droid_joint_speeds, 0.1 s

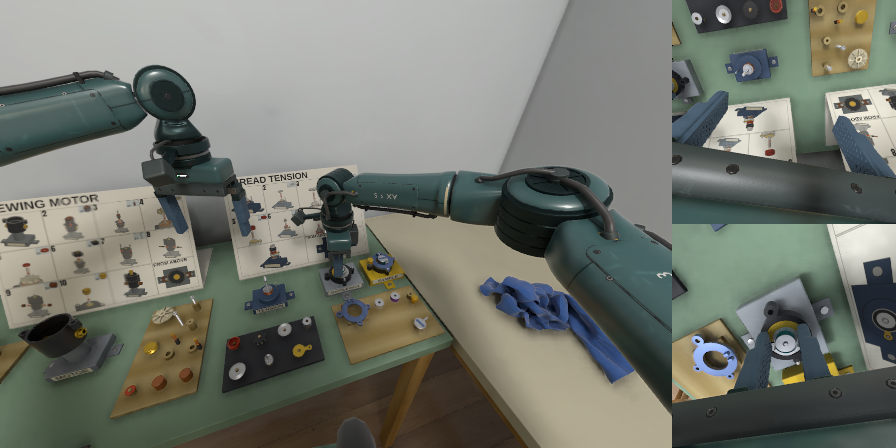R joints 99 1 -106 65 -75 80 -38, 518 30 54, 0 -1 -100, 99 15 -1, 27. L joints 118 52 -99 101 110 -100 49, 439 252 213, 0 0 -100, 0 100 0, 110. Torso joints 291. Base. Camera 118 6 439, 84 6 -55, 7 -100 0

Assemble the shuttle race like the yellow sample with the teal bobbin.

[0.09, 0.01, 0.06, 0.01, 0.05, 0.10, -0.09, 0.69, 0.00, 0.00, 0.00, 0.01, 0.00, 0.00, 0.00, 0.00, 0.001, 0.000, 0.000, 0.00]
